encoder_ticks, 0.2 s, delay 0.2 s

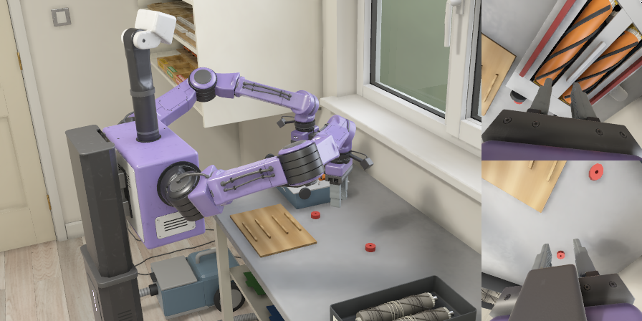R joints 120 43 60 95 -40 -96 -52, 529 -207 134, -1 0 -100, 81 59 -1, 42. L joints 115 14 53 66 -28 -89 -3, 607 103 114, 0 0 -100, 93 36 0, 36. Torso joints 672. Base. Camera -384 -1545 964, 38 84 -40, 90 -44 -6
3412,2533,2733,3134,1598,952,1458,42,3358,2202,2648,2797,1730,1033,2009,36,672,0,0,2048

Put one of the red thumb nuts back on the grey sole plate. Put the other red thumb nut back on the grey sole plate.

3273,2613,2823,3015,1508,910,789,42,3439,2027,2539,2806,1889,1125,2645,42,672,0,0,2048
